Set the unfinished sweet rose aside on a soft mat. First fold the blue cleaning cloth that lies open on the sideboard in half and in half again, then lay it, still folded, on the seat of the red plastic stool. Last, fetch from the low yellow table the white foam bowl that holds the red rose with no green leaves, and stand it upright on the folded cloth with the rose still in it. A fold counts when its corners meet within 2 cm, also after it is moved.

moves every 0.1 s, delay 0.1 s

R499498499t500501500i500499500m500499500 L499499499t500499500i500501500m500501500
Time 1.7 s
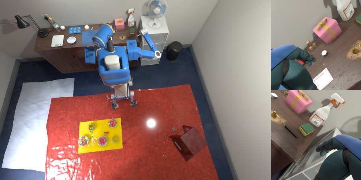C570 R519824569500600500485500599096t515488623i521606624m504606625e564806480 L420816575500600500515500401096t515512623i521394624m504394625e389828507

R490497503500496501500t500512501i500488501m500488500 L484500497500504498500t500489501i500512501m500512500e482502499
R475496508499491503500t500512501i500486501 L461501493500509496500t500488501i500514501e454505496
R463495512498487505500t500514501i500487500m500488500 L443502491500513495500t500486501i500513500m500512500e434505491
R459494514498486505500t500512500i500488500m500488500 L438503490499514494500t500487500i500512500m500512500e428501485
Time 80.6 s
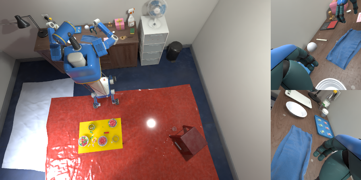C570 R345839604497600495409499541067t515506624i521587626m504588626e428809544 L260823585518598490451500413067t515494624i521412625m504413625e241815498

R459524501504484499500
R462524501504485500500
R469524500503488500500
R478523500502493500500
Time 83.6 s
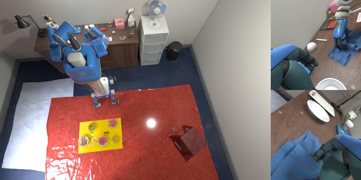C570 R319863605499600500401498513038t515513624i521566626m504566625e401812546 L260823585518598490451500413067t515494624i521412625m504413625e241815498

Ri500493499m500495500
Ri500494500m500495500
Rm500495500
Ri500495500m500495500
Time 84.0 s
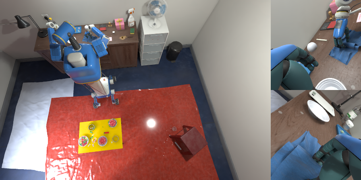C570 R319863605499600500401499513031t515513624i521559626m504560625e401812546 L260823585518598490451500413067t515494624i521412625m504413625e241815498

Ri500494500m500495500
Ri500494500m500495500
Ri500494499m500495500
Ri500493498m500495500
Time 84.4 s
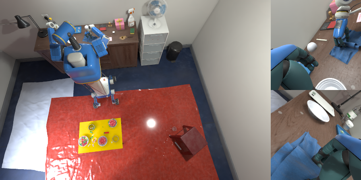C570 R319863605498600500401498513025t515513624i521553626m504554626e401812546 L260823585518598490451500413067t515494624i521412625m504413625e241815498

Rm500495500
Rt500506500i500501500m500499500
Rt501520498i499493497m500496498
Rt503534492i498484492m501492495
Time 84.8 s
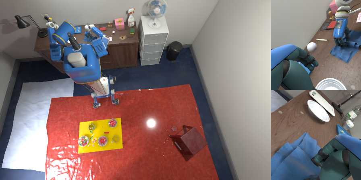C570 R319863605499600500401499513014t515519624i521547624m504548625e401812546 L260823585518598490451500413067t515494624i521412625m504413625e241815498

Rt504540486i497477488m501488493
Rt504531488i497481489m501489495
Rt504531488
Rt504534486i497481488
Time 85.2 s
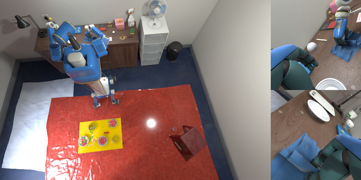C570 R319864605499600500401499513000t515528623i521543623m505543623e401812546 L260823585518598490451500413067t515494624i521412625m504413625e241815498

Rt504535486
hold
Rt504535485
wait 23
R501488499
R502476499
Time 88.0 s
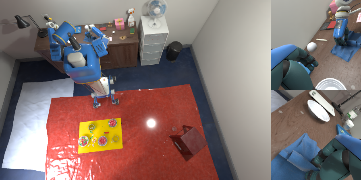C570 R319863605499600500401499513000t516530623i521544623m505543624e401812546 L260823585518598490451500413067t515494624i521412625m504413625e241815498

R501467499m501491494
R502466498
R502466496500503500500
R502465495500508500500
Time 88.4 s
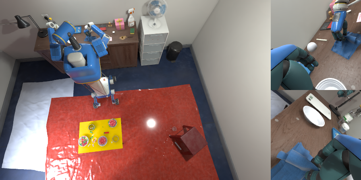C570 R319853605499600500401499513000t516530623i521544623m504543623e404809548 L260823585518598490451500413067t515494624i521412625m504413625e241815498

R502466493500513499500e512491504
R502467488499517499500
R503472481499519500500
R503478474500519500500
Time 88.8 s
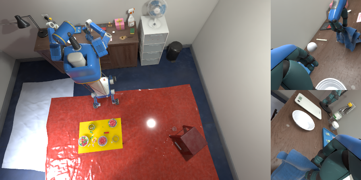C570 R320839602500600500405500530000t516530623i521544624m504543623e409806550 L260823585518598490451500413067t515494624i521412625m504413625e241815498

R504486466500519500500
R505492460500519500500
R505497455499519500500
R505498453499519500500
